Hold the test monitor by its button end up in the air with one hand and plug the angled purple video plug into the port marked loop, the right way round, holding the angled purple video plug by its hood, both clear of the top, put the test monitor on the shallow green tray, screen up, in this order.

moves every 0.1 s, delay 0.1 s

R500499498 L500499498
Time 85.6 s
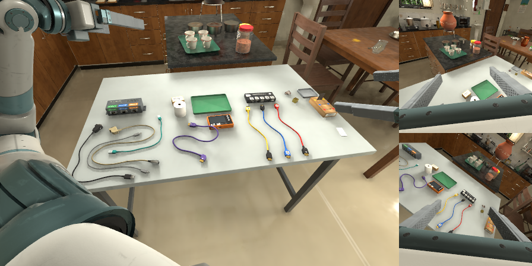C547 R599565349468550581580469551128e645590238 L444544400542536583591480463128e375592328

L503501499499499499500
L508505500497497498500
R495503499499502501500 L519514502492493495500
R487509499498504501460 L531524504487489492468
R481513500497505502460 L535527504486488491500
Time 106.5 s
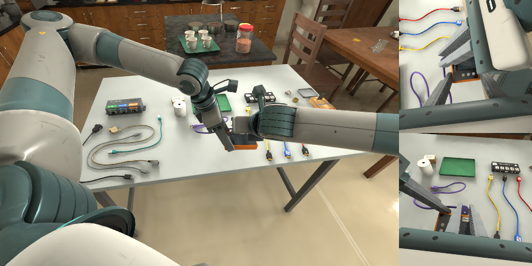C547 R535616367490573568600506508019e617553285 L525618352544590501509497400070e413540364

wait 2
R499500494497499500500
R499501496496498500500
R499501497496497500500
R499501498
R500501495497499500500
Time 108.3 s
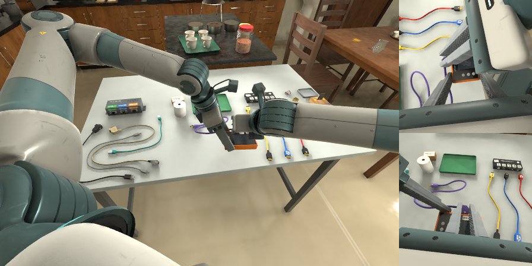C547 R535617367490576564599507508019e616552285 L525619353544590502509497400070e413540364

hold
R500500494498499499500
R499499497499498499500
R499499502500498500500
R498498505501497500500
R498498506502498500500
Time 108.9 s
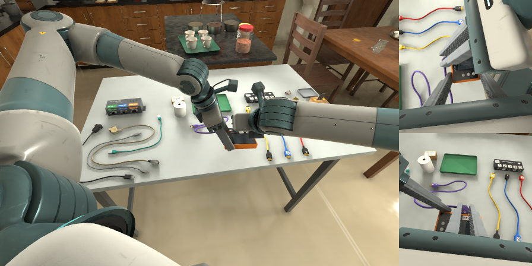C547 R535617368488575565599506510019e616552285 L525618354544590503511498401070e413539364

R499498505502498500500
hold
R500498501
hold
hold
R501499499
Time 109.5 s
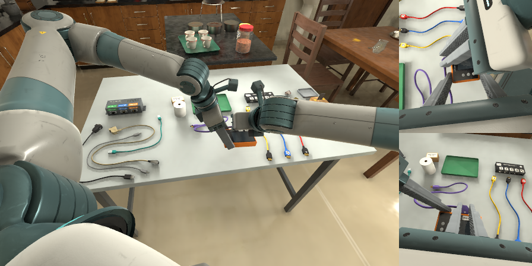C547 R534616370487575565599506513019e616552285 L524618355544590506513500401070e413539364

R501499499501501500512
hold
R500499498
hold
hold
hold
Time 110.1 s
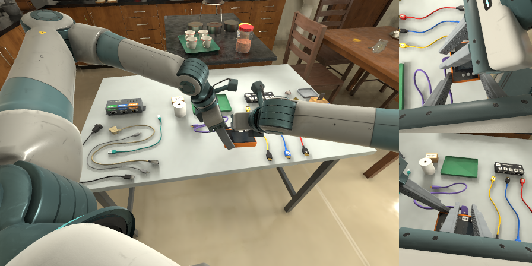C547 R534616370488574566599506512031e616553285 L524618355544590505513499401070e413539364

R500497498
R501489496e501490499
R503480493
R506473487
R510472478
R516474467
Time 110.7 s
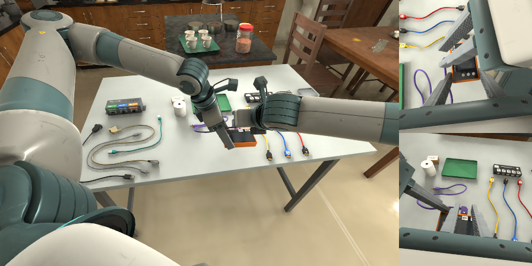C547 R535611368488574566599506512031e618548284 L524618355544590505513499401070e413539364

R521477457e528482474
R526479449e533481467
R527479448 L501497499
R523482454 L500492499
R517486465 L501483500
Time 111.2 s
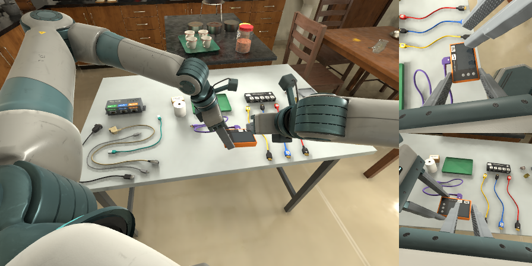C547 R545600348488574566599506512031e632539270 L525618355544590505513499401070e413539364

R510492478 L501467501
R505496489 L502451503e499474495
L502435505501499500500
L502426508501497500500
L501422514501492500500
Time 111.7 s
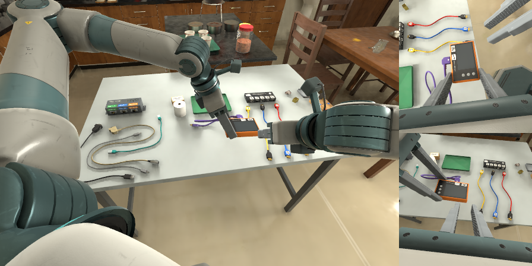C547 R549598341488574566599506512031e635538266 L525600356544590506514500401070e411529361

L499425522500486499500e500469491
L497436533500479499500e501472492
L495451541501474499500e503477494
L493469546502470499500e505485497
L491483548502468499500e507489499
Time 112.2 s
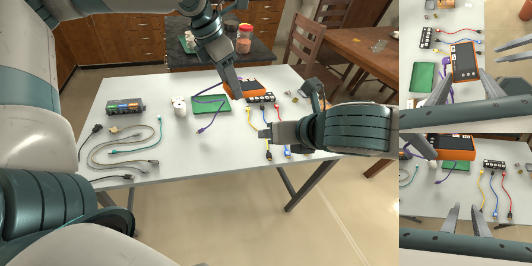C547 R549598342488574566599506512031e635538266 L524574368542590515535499406070e411519358

L490493549502467499500e509492501
R500499498 L489497549502467499500e512493502
L489499549502467499500e515494503
L488499549502467499500e518494504
L488499550502467499500
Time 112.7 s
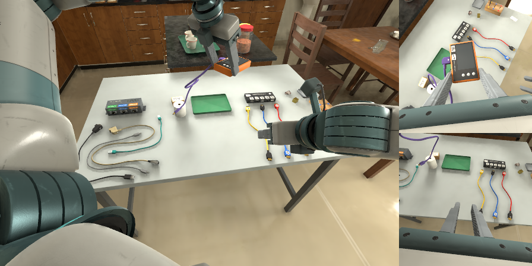C547 R549598341488574566599506512031e635538266 L520570389530589534575500434070e415515358

L488499550503467500500
L487500551503467500500
L488502550503467500500
L489508549502468500500
L491518545502470501500e537503510
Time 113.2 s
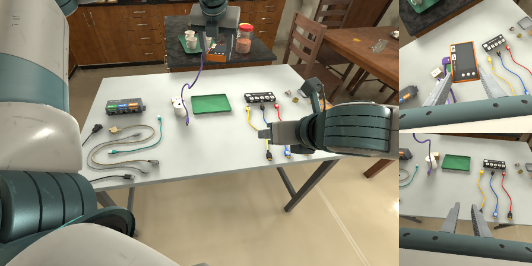C547 R549598341488574566599506512031e635538266 L514571414508588547599500483070e427513361

L496534538502476501500e536510511
L500547528502482501500e532517512
L505560516502490500500e525526513
L508566508
L510569502501499500500
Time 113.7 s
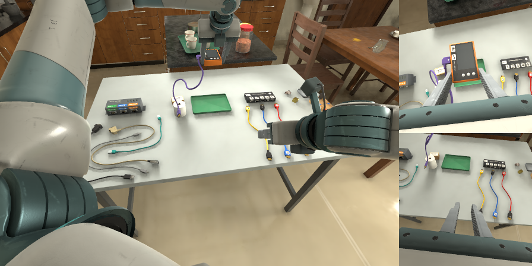C547 R548598341488574566599506512031e635538266 L512586427493588548599501513070e437517365

L511571500
L511570499e522534510
L512567499
L510558499
L508547499
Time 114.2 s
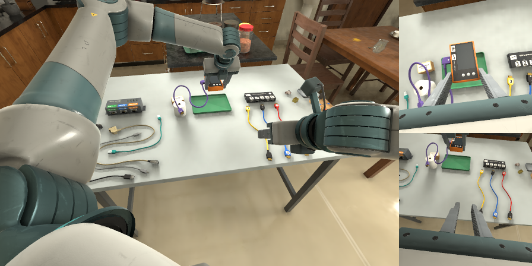C547 R548598341488574566599506512031e635538266 L517616429493587548599501514070e445532370

L505530499
L503516498
L501505498
hold
hold
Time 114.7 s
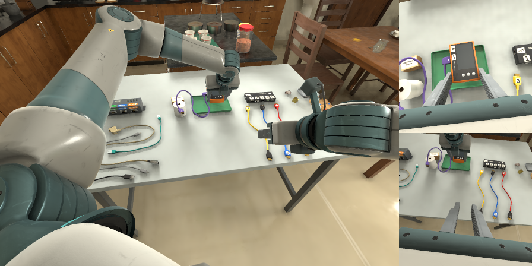C547 R548598341488574566599506512031e635538266 L519631429493587548599501514070e449540371

hold
L500498499
L500500499
L500505498501500500500
L500512498502500500500
L500520497
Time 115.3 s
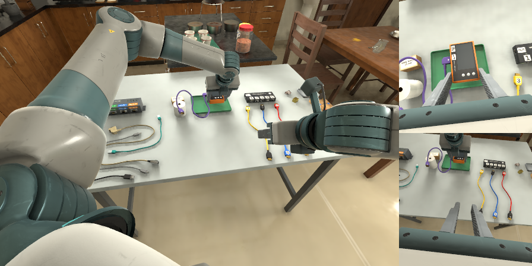C547 R548598341488574566599506512031e635538266 L519632429493587548599500514070e449541371

L500522497
L500519497
L501512498501500500500
Le506502500
L500501499
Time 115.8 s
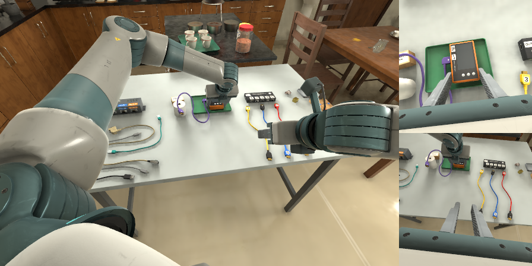C547 R548598341488574566599506512031e635538266 L519640428493587549599500514070e450545371

L500499499501500500500
hold
hold
hold
L500499499500500500511
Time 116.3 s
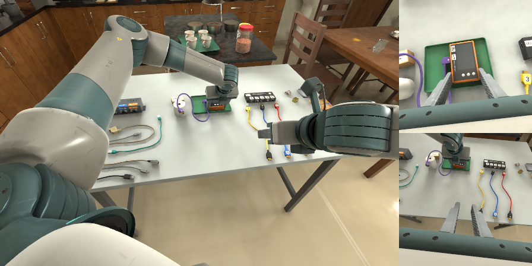C547 R548598341488574566599506512031e635538266 L519641428493586550599500514070e451545372

hold
hold
hold
hold
L500497498
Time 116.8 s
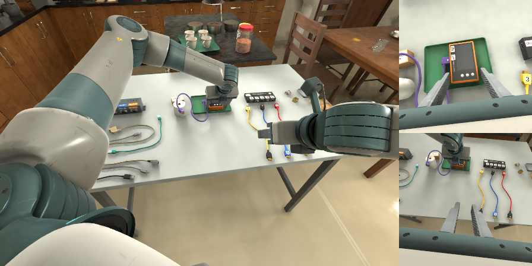C547 R548598341488574566599506512031e635538266 L519641428493586550599500514081e451545372

L500489497
L500477494
L501463492
L502453489
L502452489
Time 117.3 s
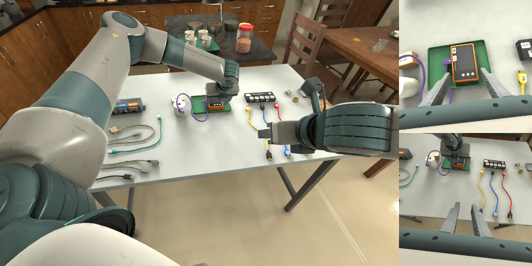C547 R548598341488574566599506512031e635538266 L519633427493586550599500514081e448539371

L501458490
L500470493e500485498
L500483496e503491499
Le503494499
hold
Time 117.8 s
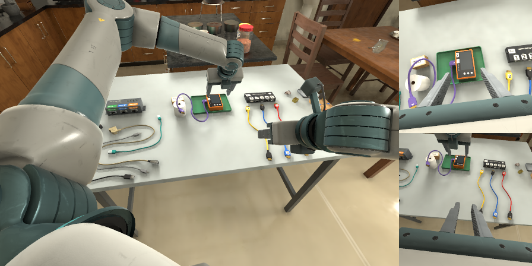C547 R548598341488574566599506512031e635538266 L520619424493586550599500514081e446533370

hold
hold
hold
hold
hold
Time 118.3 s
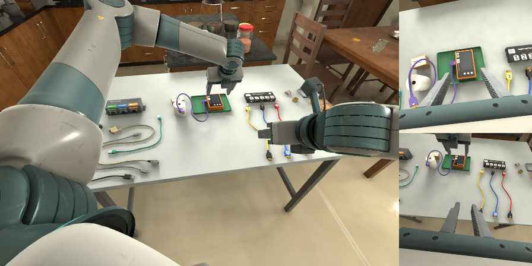C547 R548598341488574566599506512031e635538266 L520619424493586550599500514081e446532370

hold
hold
hold
hold
hold
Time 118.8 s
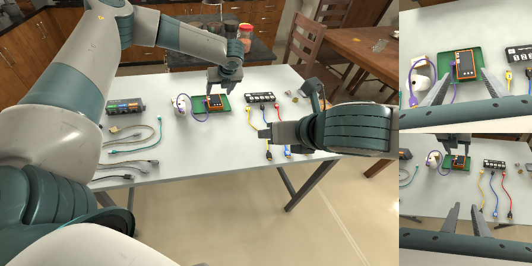C547 R548598341488574566599506512031e635538266 L520619424493586550599500514081e446532370

done
